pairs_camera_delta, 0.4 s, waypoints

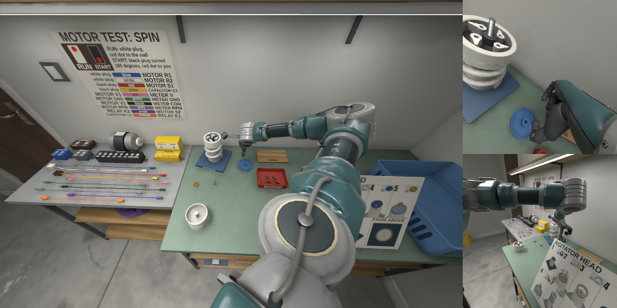R 59 -20 826, 1 70 72, 2 -72 70, 28, tips 16 16 111, 17 73 107, 6 44 74, -10 40 66, -21 39 60. Base. Head -55 45. Camera 689, 0 -70 -71

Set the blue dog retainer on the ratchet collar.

position x=+24 y=+57 z=+49 rotation rx=+0.0 ry=+0.2 rz=+0.0 grip=+1 thumb thumb_x=+0 thumb_y=+1 thumb_z=-4 index index_x=+0 index_y=+1 index_z=+0 middle middle_x=+0 middle_y=+0 middle_z=+0 ring ring_x=+0 ring_y=+0 ring_z=+0 little little_x=+0 little_y=+0 little_z=+0 | base forward=+0 left=+0 turn_left=+0.0 | head pan=+0.4 tilt=-0.1
